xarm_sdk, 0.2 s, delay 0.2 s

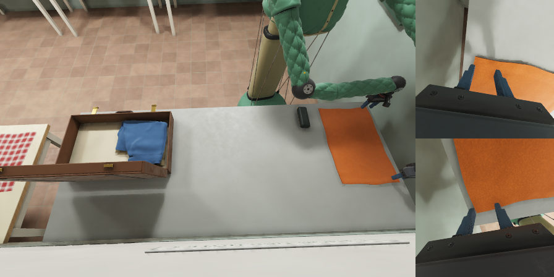R 536 373 842, 0 0 -100, -13 -99 0, 44. L 993 307 842, 0 0 -100, -13 -99 0, 44. Base. Camera 1092 -736 1894, -43 5 -90, 16 99 -2
right.set_servo_cartesian([535.8, 373.3, 842.3, -179.8, 0.0, -7.3])
right.set_gripper_position(339)
left.set_servo_cartesian([992.9, 306.5, 842.0, -180.0, 0.0, -7.4])
left.set_gripper_position(338)
base.move(0.0, 0.0, 0.0)

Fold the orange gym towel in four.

right.set_servo_cartesian([534.5, 371.2, 822.2, -179.7, 0.1, -7.3])
left.set_servo_cartesian([993.2, 305.1, 821.8, -179.8, -0.1, -7.5])
base.move(0.0, 0.1, 0.0)
